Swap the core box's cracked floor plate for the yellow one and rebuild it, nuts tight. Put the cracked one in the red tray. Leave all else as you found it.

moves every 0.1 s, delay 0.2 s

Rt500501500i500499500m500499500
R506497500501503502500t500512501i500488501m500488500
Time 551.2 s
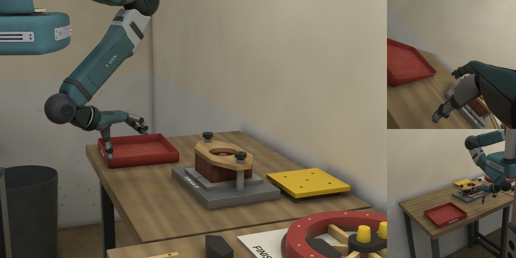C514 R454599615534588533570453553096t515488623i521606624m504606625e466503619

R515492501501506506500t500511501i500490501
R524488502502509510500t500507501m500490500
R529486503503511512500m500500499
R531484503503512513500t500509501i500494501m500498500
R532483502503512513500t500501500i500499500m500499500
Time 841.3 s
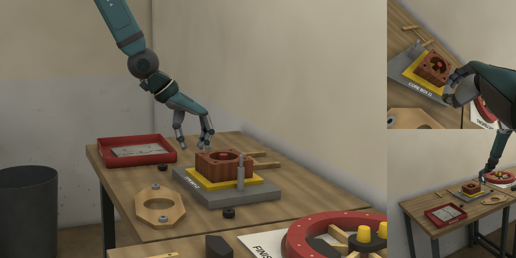C514 R497590581503600493598498518025t515527624i524567625m507567625e423464572

R464520468497502500500
R473533475497502500500
R482542483
R491543491
R497536496
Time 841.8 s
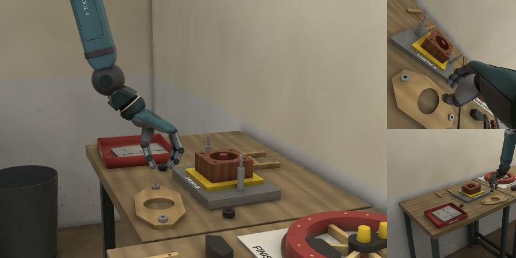C514 R480600566504599488599498515025t515527624i524567625m507567625e422462565

R500520499
R500507500
R500500500500500500500
hold
Ri500501500
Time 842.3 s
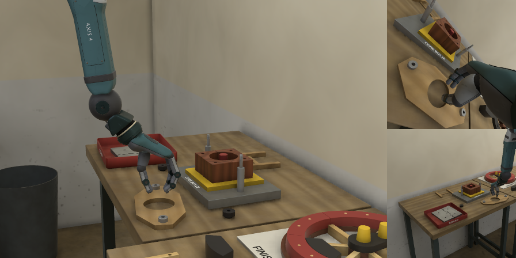C514 R478612564504599488599498514025t515527624i524567625m507567625e428474563

Rt500492502i500510501m500504501
Rt499472501i500532498m500521500
Rt500452493i499547491m499544494
Rt500449483i497550482m498550487
Rt499462482m497540485
Rt499480487i498518489
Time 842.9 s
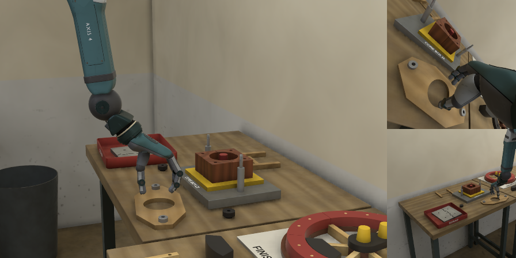C514 R478612564503599488599498514073t514503626i524595624m507587626e428474563

Rt501491492m499512492
hold
R500501500t501503502i500493505m500494505
R500505500t500512510i500487510m500488510
R500509500
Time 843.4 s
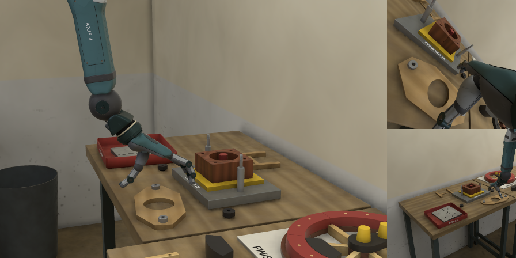C514 R478612564503599488599498514096t515464607i521630608m504630609e428474563

R499511500t500505505i500499501m500501499
R500511500t500503501i500498500m500501498
R500512500t500498498i500498501m500498501
R500512501t500500499
R499511501t500502501
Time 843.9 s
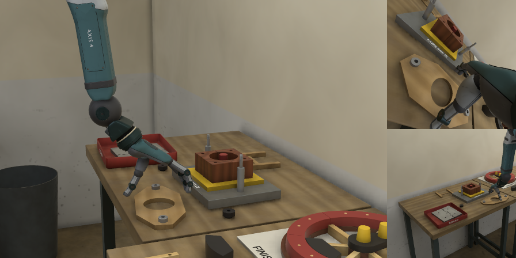C514 R478616564503599488599499514096t515474616i521620615m504622615e429478563

R500509500t500501501i500501500m500501500
R500509500t500505502i500498501m500499500
R500509500t500501500i500501500m500500501
R500506500t500503501i500497501m500498501
Rt500499500i500501500m500500501
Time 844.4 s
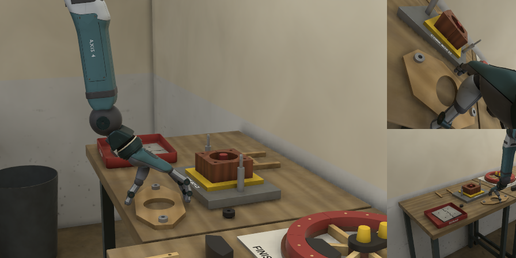C514 R478622564503599488599498514096t515476616i521617617m504618618e431483563

Rt501499500
Rt500501501i500497502m500495503
Rt500504502i500494503
Rt500504503i500494504m500494504
Rt500504502i500501500m500495503
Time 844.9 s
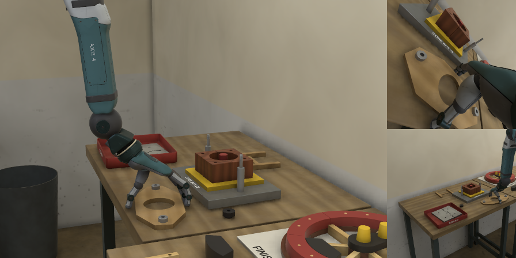C514 R478623564503599488599498514096t515477617i521616618m504617620e431485563

Ri500502499
Rm500499500
Rt500498499i500496502m500498500
Rt500501500i500493503m500496500
Rt500506502i500491504m500495501
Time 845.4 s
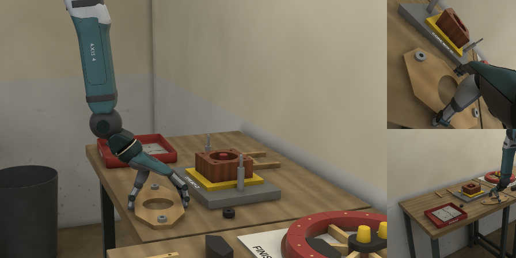C514 R478623564504599488599498514096t515482619i521615619m504611623e431485563

hold
Rt500507502i500493502m500496501
Rt500507502m500495502
Ri500493503
Ri500493503
hold
Rt500507502i500491503m500494501
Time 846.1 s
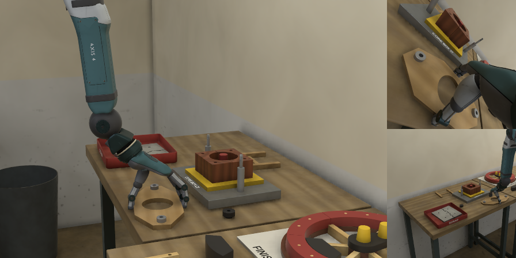C514 R478623564503599488599498514096t515483620i521611621m504610624e431484563

Rt500512503i500488504m500492501
Ri500487504
Rt499513503
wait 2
R500497500
R500493500
R500490500
R500490500
R500493500
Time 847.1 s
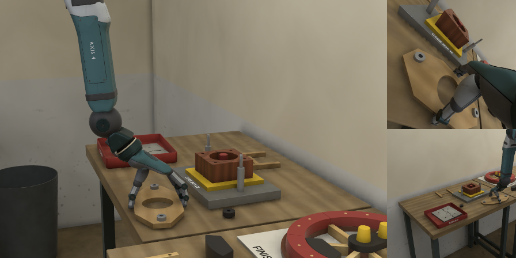C514 R478622564503599488599498514096t515484621i521610622m504610624e431483563

hold
hold
R500499500
R500496500
R500482500
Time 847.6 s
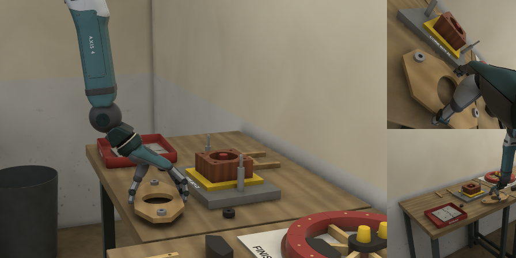C514 R478619564503599488599498514096t515484621i521610622m504610624e430481563

R500466500
R500453500
R501448501
R507448506500499500500
R514453513500497501500
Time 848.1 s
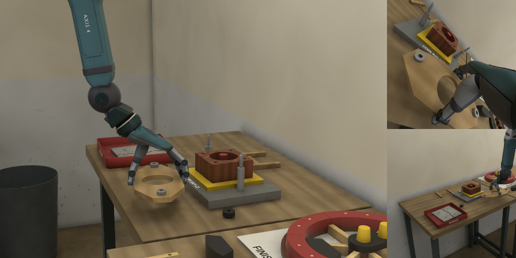C514 R478605564504599488599498514096t515484621i521610622m504610624e426470563

R524464521500495501500
R532475529500494500500
R538487534500493500500
R540495536500493500500
R540499536500493500500t499511502i499487504m501491502
